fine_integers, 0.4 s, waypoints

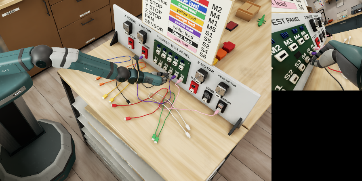R 583 710 75, -1 90 -44, 100 3 4, 1, tips 17 35 125, 17 56 126, 6 45 63. Base. Camera 1090 35 1009, -46 42 -78, 68 73 -1
58286,71023,7464,-14950,-15796,-9769,84,1688,3473,12549,1651,5610,12635,642,4504,6316,0,0,0

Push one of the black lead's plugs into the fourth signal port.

58277,71306,7464,-14947,-15800,-9761,0,1738,5001,12053,1883,4040,12038,639,4506,6306,0,0,4
